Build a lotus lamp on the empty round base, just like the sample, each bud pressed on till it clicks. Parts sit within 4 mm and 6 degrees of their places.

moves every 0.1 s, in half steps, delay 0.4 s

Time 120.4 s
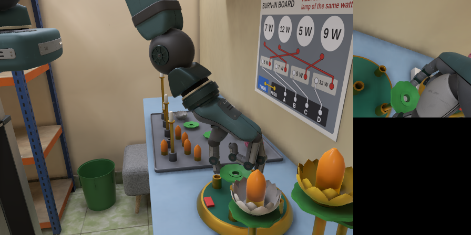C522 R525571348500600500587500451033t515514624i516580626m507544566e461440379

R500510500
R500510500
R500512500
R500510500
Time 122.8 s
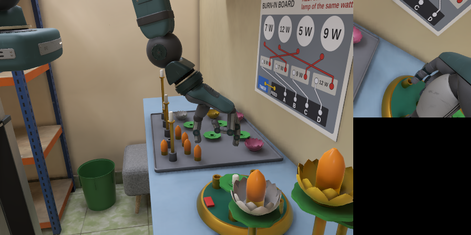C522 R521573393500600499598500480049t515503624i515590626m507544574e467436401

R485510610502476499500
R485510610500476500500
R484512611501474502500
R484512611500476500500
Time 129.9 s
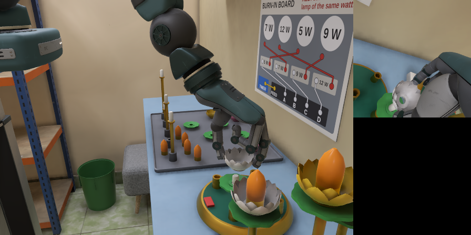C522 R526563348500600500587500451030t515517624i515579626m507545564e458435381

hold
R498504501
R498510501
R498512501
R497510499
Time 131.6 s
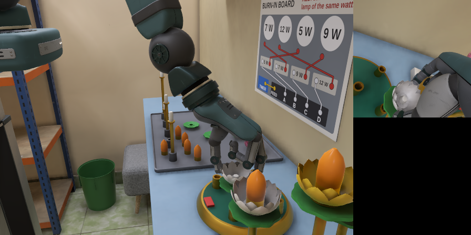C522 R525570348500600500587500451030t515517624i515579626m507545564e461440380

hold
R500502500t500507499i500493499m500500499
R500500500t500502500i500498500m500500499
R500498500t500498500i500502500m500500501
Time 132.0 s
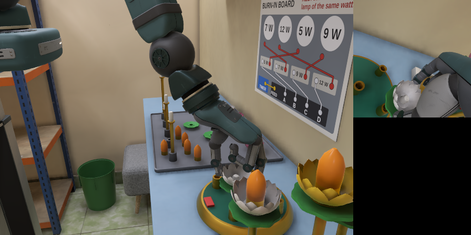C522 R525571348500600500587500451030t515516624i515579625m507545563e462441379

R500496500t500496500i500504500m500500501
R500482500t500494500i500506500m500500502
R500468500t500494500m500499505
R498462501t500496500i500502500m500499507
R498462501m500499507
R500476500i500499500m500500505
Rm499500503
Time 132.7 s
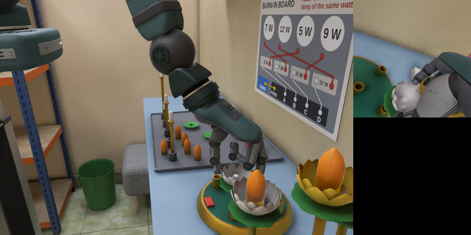C522 R525568348500600500587500451037t515512624i515584626m507545565e460438380

hold
Rt500501500m500500501
R499498503t500505500i500496500m500500501
R498496523500496500500
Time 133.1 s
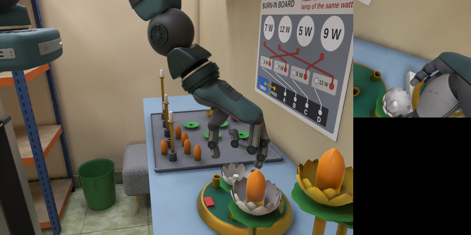C522 R525562348500600500587500451040t515509624i515584626m507543572e458434381

R494496547500492500500i500495500
R489500574500488500500t500504500i500495500
R486506592500484500500i500495500
R485512602500482500500t500503500
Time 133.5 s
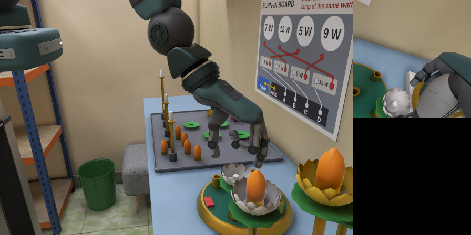C522 R525562349500600500587500451036t515511624i515582626m506543574e458433382

R485516605500482500500t500501500
R485516605500480500500t500505499i500494499m500500499
R486518607501480502500t500501500i500497500m501500500
R486520607501480502500t500505499i500494499m500500499
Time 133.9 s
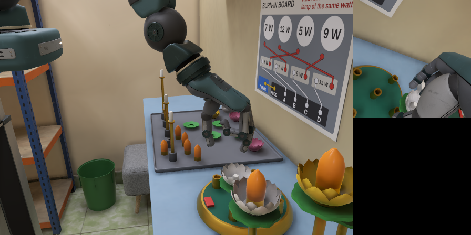C522 R522563368500600500593500462029t515516624i515576626m506543574e459430390

R483522606500478500500t500500501i500503500m500500501
R482524605500478500500
R480526606502478499500
R479528607500476500500t500499500
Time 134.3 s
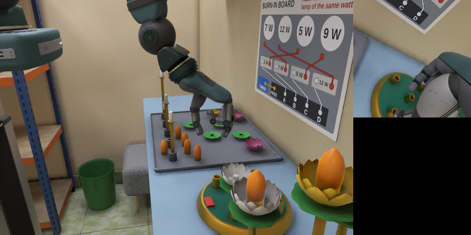C522 R518567391500600500597500477024t515519624i515572625m507543574e462430400

R479530604500476500500
R474534600501476502500
R472538592500478500500
R472538571502484499500
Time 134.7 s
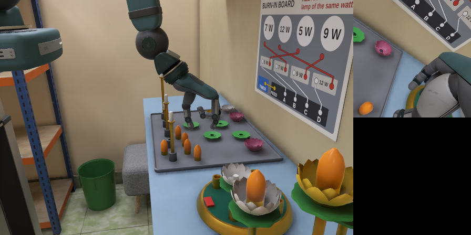C522 R514572410500600500600500492025t515519625i515575625m506543574e466433412

R476534547502490499500
R486524523
R497514509500498500500
hold
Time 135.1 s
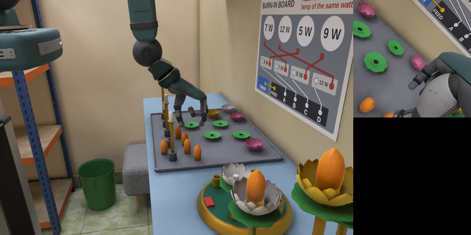C522 R508579429500600499600500510026t515518625i515575625m506543574e470440423

hold
hold
R498510501t500506500i500496500
R498524501
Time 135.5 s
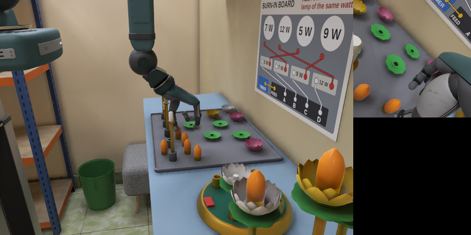C522 R506584434500600500599500513026t515518625i515575625m506543574e472443425

R500530500t500506500i500496500
R500532500t500505500i500496500
R500526500500500500500t500505500i500496500
R500516500t500505500i500496500
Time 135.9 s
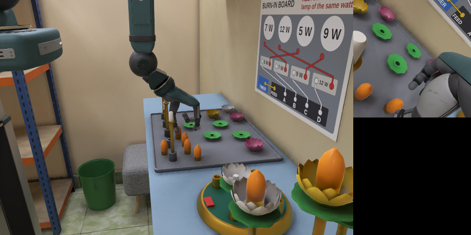C522 R506586434500600500599500513021t515522625i515573625m506543574e473446426

R500508500t500505500i500496500
Rt500505500i500496500
Rt500505500i500496500
Rt500505500i500496500
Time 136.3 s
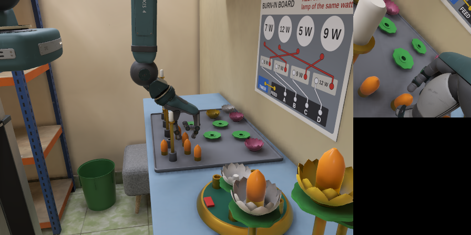C522 R506592434500600500599500513013t515528625i516569625m506543574e475451426

Rt500501500i499500500
Rt500506498i500494499m500500499
Rt501512496i502489497m500500497
Rt501515494i503484495
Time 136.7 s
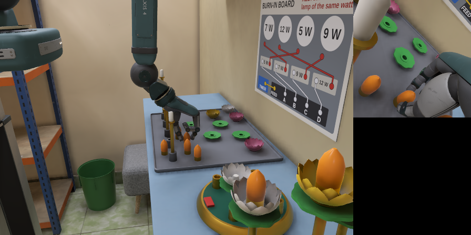C522 R506592434500600500599500513007t516532625i516565626m506543574e476451426

Rt501514495m500500497
Rt501515495i502484495m500500497
Rm500500497
Rm500500497
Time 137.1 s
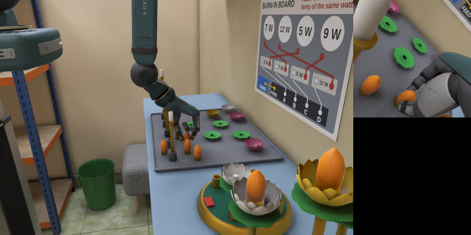C522 R506592434500600500599500513005t516534624i516564625m506543572e476451426

R500496500m500500497
R501474497
R501450490500502500500m500500497
R506432470500508500500
R512424449500514500500m500500497
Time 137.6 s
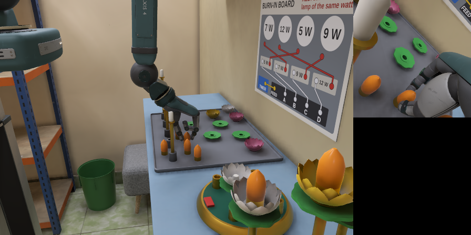C522 R506592434500600500599500513005t515534624i516564625m506544568e475451426

R516430430500518500500
R518440417500520500500
R519448409498522501500t502515495m500501499
R521456403499524503500
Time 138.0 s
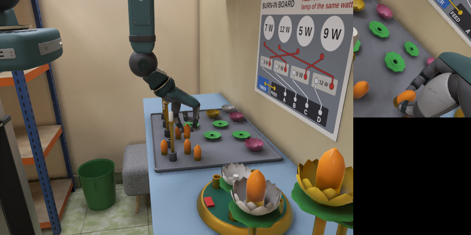C522 R507578428500600500600500507005t515534624i516564625m506544565e469438421

R521462400500524500500
R523466399500522500500
R522472398498522501500
R521476393500522500500
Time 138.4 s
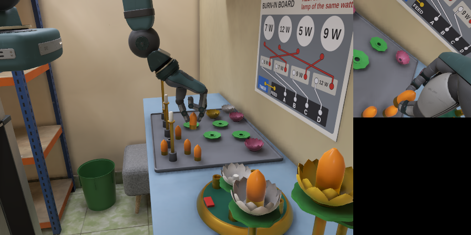C522 R511567412500600500600500493005t515534624i516564625m506544563e462428410

R521480393500522500500
R521482393499520498500
R520486394497518499500
R520490394498518501500
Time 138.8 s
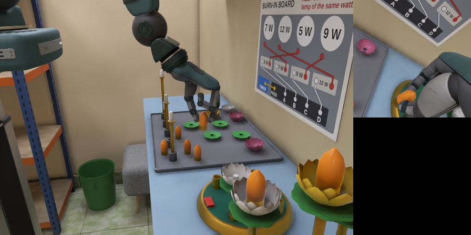C522 R517560388500600501596500473005t515534624i516564625m507545563e457425400

R521498396500518500500
R518506400500516500500
R514516422500512500500
R508524447499508498500
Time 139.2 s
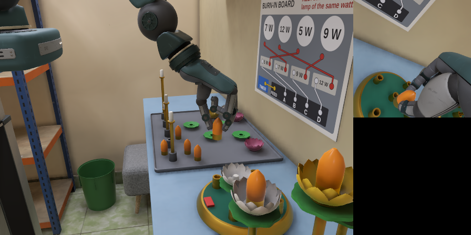C522 R522557365500600500591500460005t515534624i516564625m507545563e455427390

R504520473
R501512490
hold
hold
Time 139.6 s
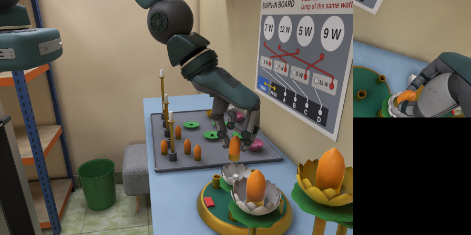C522 R525560349500600501587501451005t515534624i516564625m507545563e457433382

R498500501
hold
R500500500
hold
